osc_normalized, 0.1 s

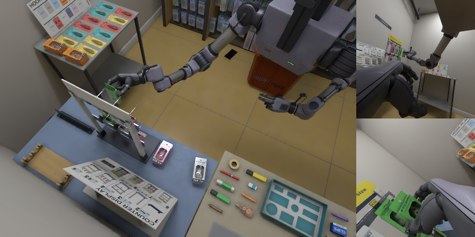R 703 -471 264, 97 24 -1, 24 -97 0, 50, tips 14 14 124, 23 79 125, 5 79 125, -12 43 56, -28 40 51. L 80 38 53, -16 -87 -47, -76 41 -50, 63, tips 15 -8 124, 24 -86 126, 5 -86 125, -11 -40 66, -27 -38 59. Base. Camera 928 150 1072, -35 -33 -88, -68 73 -1

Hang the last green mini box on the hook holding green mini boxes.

[0.019, 0.006, 0.000, 0.000, 0.000, 0.000, 0.26, 0.000, 0.000, 0.000, 0.000, 0.000, 0.000, 0.000, 0.000, 0.000, 0.000, 0.000, 0.000, 0.000, 0.000, 0.000, 0.000, 0.000, 0.000, 0.000, 0.000, 0.000, -0.31, 0.000, 0.000, 0.000, 0.000, 0.000, 0.000, 0.000, 0.000, 0.000, 0.000, 0.000, 0.000, 0.000, 0.000, 0.000, 0.000, 0.000, 0.000]
